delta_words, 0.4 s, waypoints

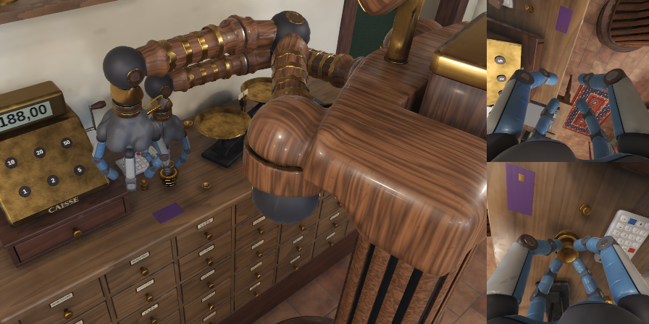R -225 895 1109, 0 100 1, -15 -1 99, 37, tips 0 -29 178, 28 1 178, 0 28 178, -29 0 178. L -250 675 799, -10 99 6, 97 9 20, 59, tips 0 40 179, 39 0 179, 0 -39 179, -39 0 178. Base. Camera 973, 1 62 78, 100 -2 0

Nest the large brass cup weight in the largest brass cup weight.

R right 1 down 18 near 2 tipnear 1 close 15t500506497i490500496m500491496r510500496 L right 0 close 1t500500500i500500500m500500500r501500499
